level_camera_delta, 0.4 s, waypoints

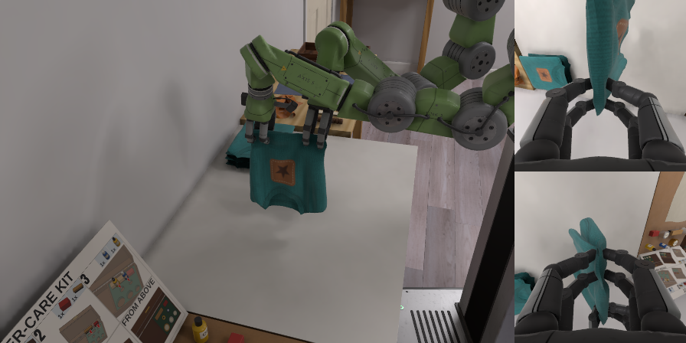R 113 635 1034, -21 93 -31, -27 -36 -90, 4, tips 18 -10 144, 18 10 144, -18 11 144, -18 -7 143. L -22 635 1075, -3 97 25, -31 23 -92, 3, tips 18 10 143, 18 -9 144, -18 -9 144, -18 10 143. Base. Camera 916, -3 57 82, 100 5 0

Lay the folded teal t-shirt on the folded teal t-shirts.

R492492536500501504496t500528483i500460470m500460471r500537473 L492491537502500503497t500473483i500539472m500539472r500461472
